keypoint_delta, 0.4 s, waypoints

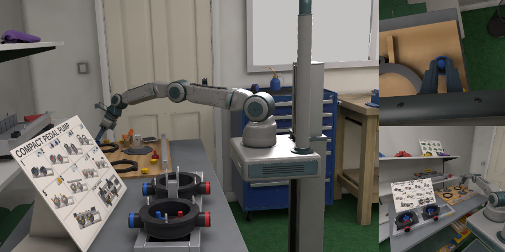R -490 491 1969, -56 83 -1, -1 0 100, 11. Base. Camera 1399, -1 22 98, 100 4 0

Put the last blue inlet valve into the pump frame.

R507461486499499511499499490
